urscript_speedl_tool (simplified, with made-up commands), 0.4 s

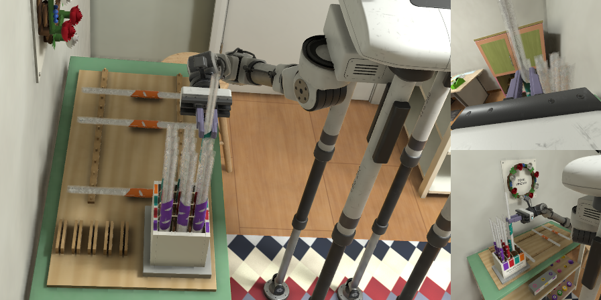R 91 993 1094, 6 0 -100, -100 0 -6, 15. Base. Camera 1366, 9 69 72, 99 -13 0

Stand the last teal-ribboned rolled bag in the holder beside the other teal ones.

speedl(in_tool([-0.025, 0.000, 0.001, 0.00, 0.00, 0.00]), a=5)
rq_move(226)
set_base([0.000, 0.000, 0.000])
